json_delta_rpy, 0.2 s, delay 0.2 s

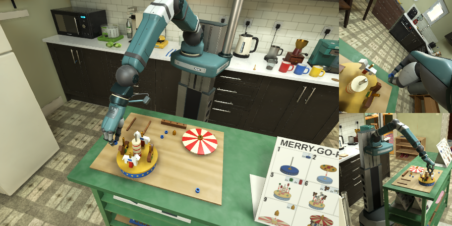R 753 101 1066, 2 -7 -100, 97 23 1, 2, tips 15 35 124, 16 59 126, 7 44 64. Base. Camera 1016 508 1543, -67 -44 -60, -58 81 5

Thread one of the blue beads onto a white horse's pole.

{"arm": {"position": {"x": -6.0, "y": 15.0, "z": -12.1}, "rotation": {"roll": -0.2, "pitch": 0.1, "yaw": 1.3}, "grip": 0.00}}
